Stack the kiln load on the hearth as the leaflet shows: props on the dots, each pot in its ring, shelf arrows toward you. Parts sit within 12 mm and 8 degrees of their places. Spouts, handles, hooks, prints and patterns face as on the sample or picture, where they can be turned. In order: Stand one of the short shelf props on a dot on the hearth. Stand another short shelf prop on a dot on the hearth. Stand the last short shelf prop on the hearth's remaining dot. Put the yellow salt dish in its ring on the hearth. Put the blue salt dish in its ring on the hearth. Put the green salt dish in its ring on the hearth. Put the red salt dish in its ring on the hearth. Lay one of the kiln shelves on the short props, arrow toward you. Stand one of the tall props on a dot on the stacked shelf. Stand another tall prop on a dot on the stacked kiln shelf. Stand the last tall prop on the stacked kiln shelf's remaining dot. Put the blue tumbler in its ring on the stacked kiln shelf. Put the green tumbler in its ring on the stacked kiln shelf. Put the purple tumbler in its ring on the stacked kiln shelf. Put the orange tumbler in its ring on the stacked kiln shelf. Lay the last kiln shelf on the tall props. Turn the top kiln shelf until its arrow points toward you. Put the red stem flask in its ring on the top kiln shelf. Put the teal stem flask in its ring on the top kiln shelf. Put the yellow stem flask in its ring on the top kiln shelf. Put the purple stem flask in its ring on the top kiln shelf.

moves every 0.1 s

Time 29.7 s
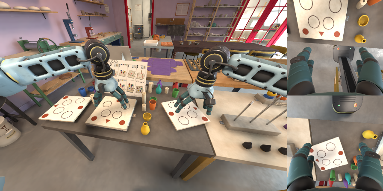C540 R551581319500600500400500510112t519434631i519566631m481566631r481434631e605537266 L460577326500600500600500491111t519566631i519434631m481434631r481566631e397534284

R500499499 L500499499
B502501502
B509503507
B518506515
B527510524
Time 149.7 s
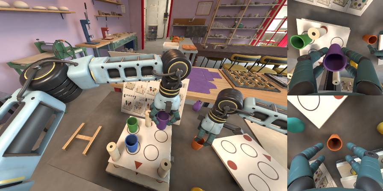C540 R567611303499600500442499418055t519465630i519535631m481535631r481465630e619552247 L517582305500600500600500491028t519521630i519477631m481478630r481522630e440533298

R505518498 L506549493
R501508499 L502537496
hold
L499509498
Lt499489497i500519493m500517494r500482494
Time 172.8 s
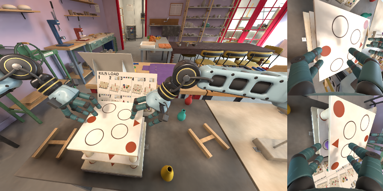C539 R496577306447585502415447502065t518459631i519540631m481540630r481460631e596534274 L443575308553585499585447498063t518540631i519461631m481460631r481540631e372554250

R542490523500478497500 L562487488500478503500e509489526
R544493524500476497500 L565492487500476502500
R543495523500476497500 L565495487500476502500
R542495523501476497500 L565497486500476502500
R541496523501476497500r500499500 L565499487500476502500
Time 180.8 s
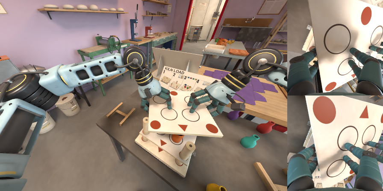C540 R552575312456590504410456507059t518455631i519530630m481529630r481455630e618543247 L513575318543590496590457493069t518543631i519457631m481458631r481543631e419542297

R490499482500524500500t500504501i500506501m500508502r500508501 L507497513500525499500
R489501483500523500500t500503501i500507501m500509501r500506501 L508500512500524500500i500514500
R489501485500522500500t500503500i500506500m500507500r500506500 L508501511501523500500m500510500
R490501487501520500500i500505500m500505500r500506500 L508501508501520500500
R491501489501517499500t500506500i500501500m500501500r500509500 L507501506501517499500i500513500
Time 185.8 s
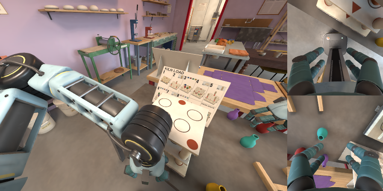C539 R629594308492598517402489519056t518464631i519536631m481536631r481464631e624554224 L499594266501600500599499489054t518535631i519464631m481464631r481536631e429530297

R558526505502492489500
R544526504502493491500
R529524502502495493500
R515516501
hold
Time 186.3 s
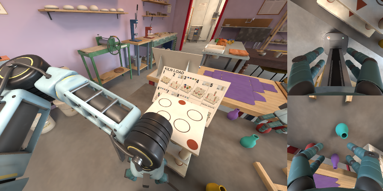C539 R647604310501598519401499510056t518464631i519536631m481537631r481464631e624554226 L499597266500600500600500490055t518535631i519464631m481464631r481536631e430531297

hold
R500500499
hold
hold
B499497502
B498488506
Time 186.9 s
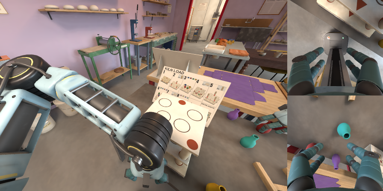C540 R648605310502598519400500510056t518464631i519536631m481537631r481464631e624554226 L499597266500600500600500490055t518535631i519464631m481464631r481536631e430531297

B496476511
B494464517
B492455522
B491447525
B491443527
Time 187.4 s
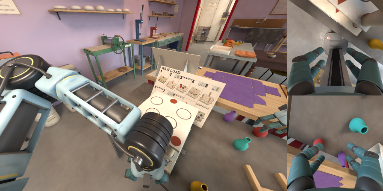C539 R648605310502598519400500510056t518464631i519536631m481537631r481464631e621554226 L499597266500600500600500490055t518535631i519464631m481464631r481536631e429531299

B491441528
B491442528
B491445527
B492452524
B494461519
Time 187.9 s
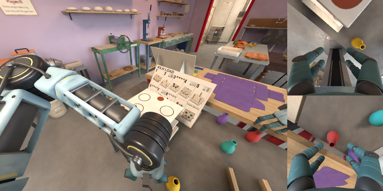C539 R647605310502598519400500510056t518464631i519536631m481537631r481464631e621554227 L499597266499600500600501490055t518535631i519464631m481464631r481536631e428531298

B496472513
B497484507
hold
hold
hold
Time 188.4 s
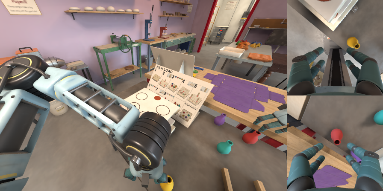C539 R647604310502598519400500510056t518464631i519536631m481537631r481464631e624554226 L499597266500600500600500490055t518535631i519464631m481464631r481536631e430531297

hold
hold
hold
hold
hold
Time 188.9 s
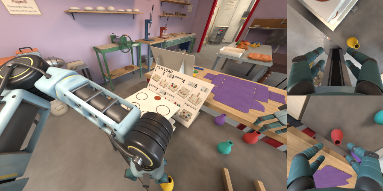C539 R647605310502598519400500510056t518464631i519536631m481537631r481464631e624554226 L499597266500600500600500490055t518535631i519464631m481464631r481536631e430531297

hold
hold
hold
R496509499
R494520499
R493532499
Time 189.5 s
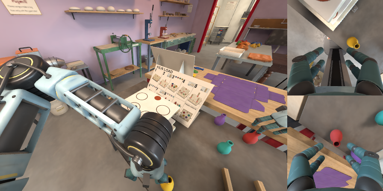C539 R646608310502598519400500510056t518464631i519536631m481537631r481464631e624554226 L499597266500600500600500490055t518535631i519464631m481464631r481536631e430531297

R494539499
R496542499
R498543499
R499540499
R499536499t500504500i500495500m500495500r500504500
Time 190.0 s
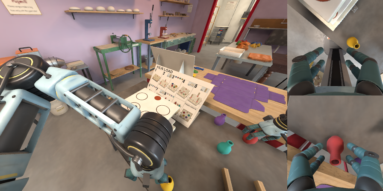C539 R645625310502598519400500510056t518464631i519536631m481537631r481464631e624556227 L499597266500600500600500490055t518535631i519464631m481464631r481536631e430531297

R499527499i500494500m500494500r500506500
R499519499i500496500m500496500r500504500
R498511498t500505499i500493499m500493499r500508499
Rt500501500i500500501m500499500r500500501
R499501499i500501500m500501500
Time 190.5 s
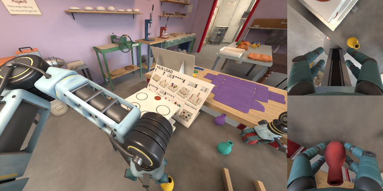C539 R645632310502598519400500510045t518469631i519530631m481530631r481470631e624556229 L499597266500600500600500490055t518535631i519464631m481464631r481536631e430531297

R499499499t500504501i500496501m500496501r500504501
Ri500495500r500505500
Rt500505500r500506499
Rt500505500i500495500m500495500r500505500
Rt500503499i500495499m500495499r500505499
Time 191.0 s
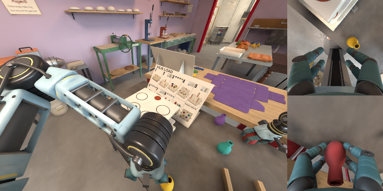C539 R645632310502598519400500510037t518474631i519527631m481526632r481474631e624556229 L499597266500600500600500490055t518535631i519464631m481464631r481536631e430531297

Rt500508498i500487497m500488497r500511497
Rt500512496i500481494m500481494r500518494
Rt500510497i500484495m500485495r500515495
R499497499r500514496
R499488499i500485496
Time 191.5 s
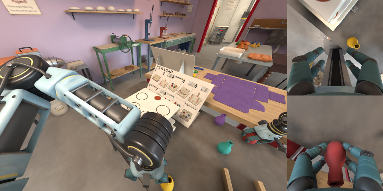C539 R645632310502598519400500510035t519475631i519526631m481525631r481476631e624556229 L499597266500600500600500490055t518535631i519464631m481464631r481536631e430531297

R498475499t500509498m500486496
R497458500
R494443500500499500500
R490433501t500510497i500483495m500484495r500516495
R485429502500498500500t500512497i500481494m500482494r500518494
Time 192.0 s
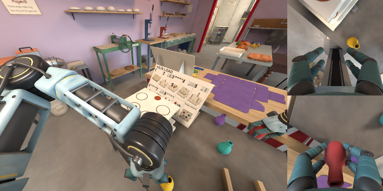C539 R644613311502598519400500509034t519475630i519526631m481525631r481476631e624556226 L499597266500600500600500490055t518535631i519464631m481464631r481536631e430531297

R480431504t500513496i500479493m500480493r500520493
R474435506500498500500
R466441508
R458446509499498500500m500480493
R450454511
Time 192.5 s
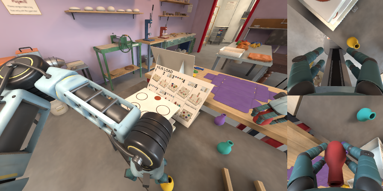C539 R632589314502598519400500507034t519475630i519526631m481524631r481476631e623552228 L499597266500600500600500490055t518535631i519464631m481464631r481536631e430531297

R445463512500498500500
R439472513500498500500
R435478514500497501500
R431484515
R428487516500498501500
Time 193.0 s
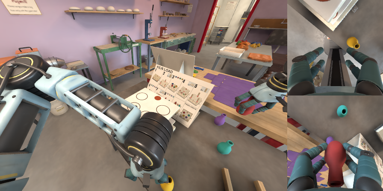C539 R608579320501598519400500504034t519475630i519526631m481524631r481476631e622546236 L499597266500600500600500490055t518535631i519464631m481464631r481536631e430531297

R427489517500498500500e487478532
R426489517500497500500e484476534
R426489517e480475536
R426489516500497501500e477477538
R426490516e473478539
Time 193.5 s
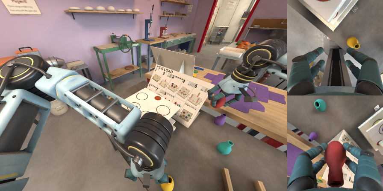C540 R582575326501598519400501502034t519475630i519526631m481524631r481476631e616537249 L499597266500600500600500490055t518535631i519464631m481464631r481536631e431531297

R426490516500498501500e469479540
R425490517501498501500e465480540
R425489517501498501500e460481540
R425490517501497501500e456482539
R426490516
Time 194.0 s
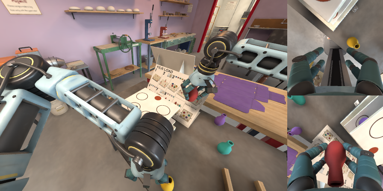C540 R554572333501598519400501499034t519475630i519526631m481524631r481476631e602529265 L499597266499600500600500490055t518535631i519464631m481464631r481536631e431531297

R426490516500498501500
R426490516500498501500
R425490517500498501500
R425491517501498501500
R425493517501498501500
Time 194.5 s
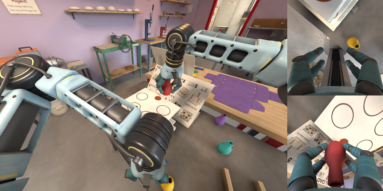C540 R522568341500598518400501496034t519475630i519526631m481524631r481476631e580525278 L499597266500600500600500490055t518535631i519464631m481464631r481536631e431531297

R426496516501498501500
R430501515501498501500
R437507514501498501500
R453514510
R470518506
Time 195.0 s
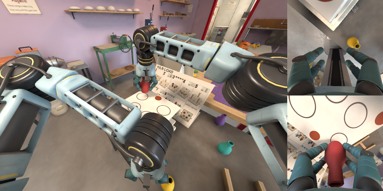C540 R498569347499598518400500494034t519475630i519526631m481524631r481476631e554527284 L499597266500600500600500490055t518535631i519464631m481464631r481536631e432531297

R486516502
R495509500501499500500
Rt499512497i501478492m501480493r501520493
R500500499
hold
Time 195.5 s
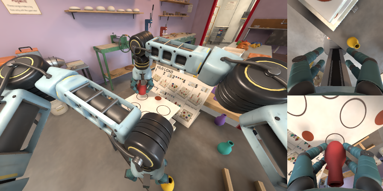C540 R495573347499598519400500493034t518475630i519525631m481524631r481476631e551529285 L499597266500600500600500490055t518535631i519464631m481464631r481536631e431531297

hold
Ri501479493m501480493r501520493
R501499499
R502499499
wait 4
R500507498
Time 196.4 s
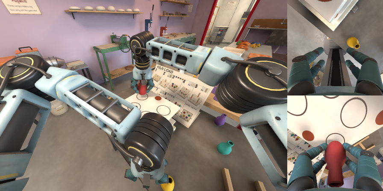C540 R495573348499598519400500493034t518475630i519525631m481524631r481476631e551529285 L499597266500600500600500490055t518535631i519464631m481464631r481536631e431531297

R500514498
R500517498
R500515498t500509497i501484495m501484495r501515495
R500509498t500503500i500494499m500495499r500505499
Rt500499500i500501500m500501500r500499500
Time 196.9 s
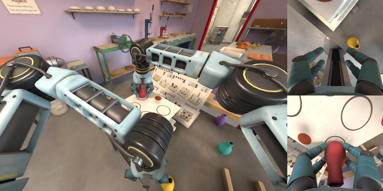C540 R495578347499598519400500493035t518474630i519526631m481525631r481476631e553531286 L499597266500600500600500490055t518535631i519464631m481464631r481536631e431531297

Rt500497500i500503500m500503500r500497500
Rt500495500i500505500m500505500r500495500
Rt500489500i500511500m500511500r500488500
Rt500492500i500509500r500490500
Ri500506500m500506500r500494500
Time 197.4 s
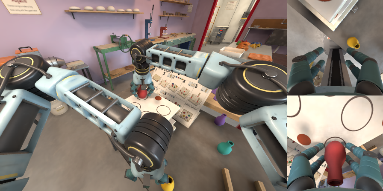C540 R495579347499598519400500493054t518464631i519535631m481534631r481466631e553531286 L499597266500600500600500490055t518535631i519464631m481464631r481536631e431531297

Ri500502500r500498500
hold
R500498499
R500489499
R501479498
R502472495
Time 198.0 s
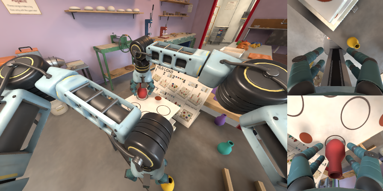C540 R495575347499598519400500493057t518463631i519537631m481536631r481464631e552530285 L499597266500600500600500490055t518535631i519464631m481464631r481536631e431531297

R505472490
R512479477499501500500
R520488463499502500500i500499500
R527496449498502500500
R532502440498502500500e557485483
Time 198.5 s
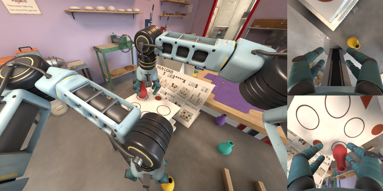C540 R501569336499598519400500494057t518463631i519536631m481536631r481464631e562524282 L499597266500600500600500490055t518535631i519464631m481464631r481536631e431531297

R534506435497502500500
R535509433496502500500
R536510434496503500500
R538511436496503500500
R542512439496503499500
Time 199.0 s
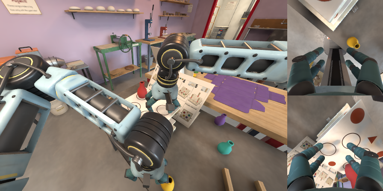C540 R515572310499599516400499498056t518463631i519536631m481536631r481464631e584521273 L499597266500600500600500490055t518535631i519464631m481464631r481536631e431531297

R546512443495503499500
R551513449495502499500
R555513455495502499500
R559513463496502500500
R562513471496503499500
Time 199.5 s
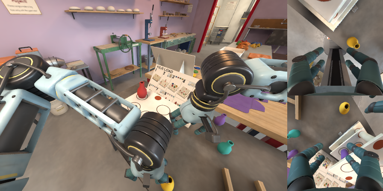C540 R536577292499599511400499501056t518463631i519536631m481536631r481464631e605526259 L499597266500600500600500490055t518535631i519464631m481464631r481536631e431531297

R565513481496503499500
R567512489496503499500e538535450
R569512497496503499500e531535451
R571512504496503499500
R571513509
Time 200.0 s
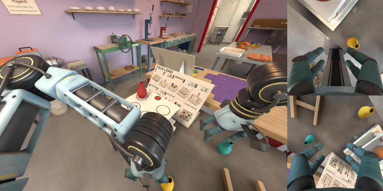C539 R563582290499600507400499504056t518463631i519536631m481536631r481464631e620541240 L499597266500600500600500490055t518535631i519464631m481464631r481536631e430531297

R571515512497503499500
R570519513497503499500
R567524513497503499500
R562531512497502499500
R555538511497502498500
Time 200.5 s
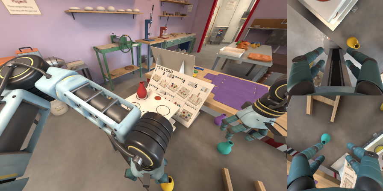C539 R590591295498600503400498508056t518463631i519536631m481536631r481464631e624552228 L499597266500600500600500490055t518535631i519464631m481464631r481536631e430531297

R544545508498502498500
R533549506498502498500
R521546503499502499500
R512538501
R505525500500501499500
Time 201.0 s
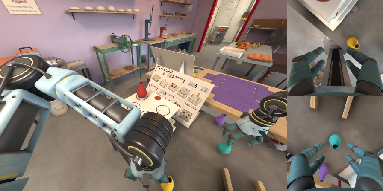C539 R601609297499600500401499510056t518463631i519536631m481536631r481464631e624556224 L499597266500600500600500490055t518535631i519464631m481464631r481536631e430531297

hold
R500504499
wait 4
R498499499
R497499499
hold
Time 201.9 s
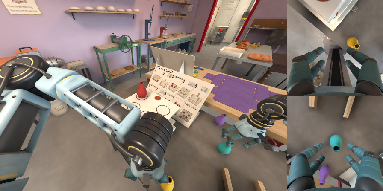C539 R601611297500600500401500510056t518463631i519536631m481536631r481464631e624556224 L499597266500600500600500490055t518535631i519464631m481464631r481536631e430531297

R498499500
hold
hold
hold
R498510500
R498522500
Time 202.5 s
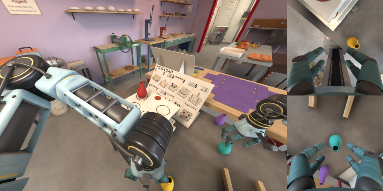C539 R601611298500600500401500510056t518463631i519536631m481536631r481464631e624556225 L499597266500600500600500490055t518535631i519464631m481464631r481536631e430531297

R497535501
R498541500
R498541500
R499538499t500505500i500495500m500495500r500505500
R499529499t500504500i500494500m500494500r500506500
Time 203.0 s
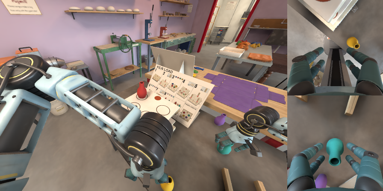C539 R601626298500600500401500510055t518464631i519535631m481535631r481465631e624557227 L499597266500600500600500490055t518535631i519464631m481464631r481536631e430531297

R499521499t500504500i500496500m500496500r500504500
R499512499t500505500i500492499m500492499r500508499
Rt500500501i500499500m500499500r500501500
Rt500500501i500501500m500501500r500499500
Rt500505500i500496500m500496500r500504500
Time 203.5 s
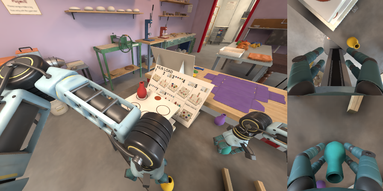C539 R601632298500600500401500510045t518468631i519529631m481529631r481471631e624558228 L499597266500600500600500490055t518535631i519464631m481464631r481536631e430531297

hold
Rt500506499
Rt500499500i500501500m500501500r500504500
Rt500503499i500496499m500496499
Rt500509498i500487497m500487497r500511497
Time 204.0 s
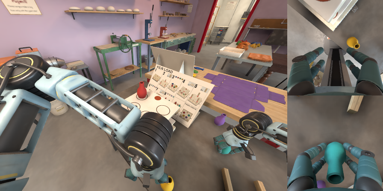C539 R601632298500600500401500510038t519473631i519527631m481527631r481475631e624558228 L499597266500600500600500490055t518535631i519464631m481464631r481536631e430531297

Rt500511497i500484496m500484496r500514496
Rr500514496
R499497499r500514496
R499488499
R498476499
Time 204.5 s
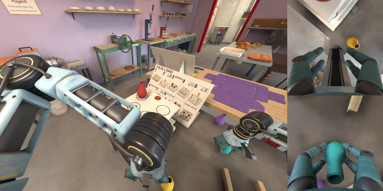C540 R601631298500600500401500510033t519475630i519524631m481524631r481476631e624558227 L499597266500600500600500490055t518535631i519464631m481464631r481536631e430531297

R497458500
R494444501
R491434502t500509498i500484495m500484495r500516495
R486430503t500511497i500482494m500482494r500518494
R480431504t500512497i500480494m500480494r500520493e498483515 Le500500500
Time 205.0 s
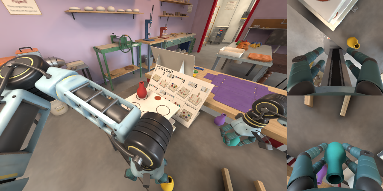C539 R598608299500600501401500510032t519476630i519524630m481524630r481476631e624556226 L499597266500600500600500490055t518535631i519464631m481464631r481536631e430531297

R475435506e497479520
R468440508e495474525
R461446510
R452452513
R445458515
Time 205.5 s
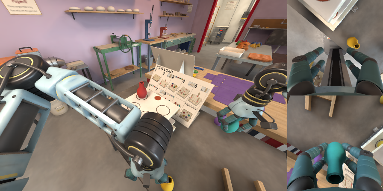C539 R584586303500600500401500510031t519476630i519524631m481523631r481476631e622546237 L499597266499600500600500490055t518535631i519464631m481464631r481536631e430531297

R438466517
R433473518
R430479519
R428483519e463471547
R428485519e459473545
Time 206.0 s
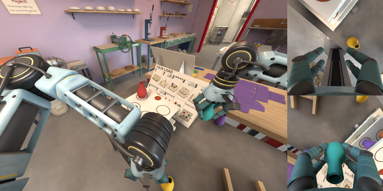C540 R558576311501600500401501510031t519476630i519524631m481523631r481476631e611534255 L499597266499600500600501490055t518535631i519464631m481464631r481536631e431531297

R428487519e454475543
R427487519e450479541
R428488520e447483539
R431490519e447487534
R437494517e449491529
